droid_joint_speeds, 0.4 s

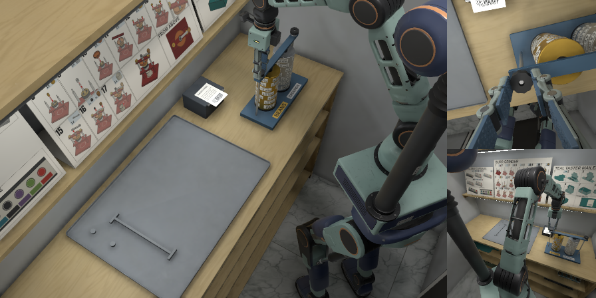R joints -37 29 -16 92 9 60 161, 499 227 253, 0 0 -100, 62 -78 0, 30. Torso joints 386. Base. Camera -438 731 1252, 55 -22 -81, -37 -93 0

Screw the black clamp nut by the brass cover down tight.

[0.01, 0.01, 0.00, -0.01, 0.01, 0.00, 0.01, 0.67, 0.000, 0.000, 0.000, 0.000]
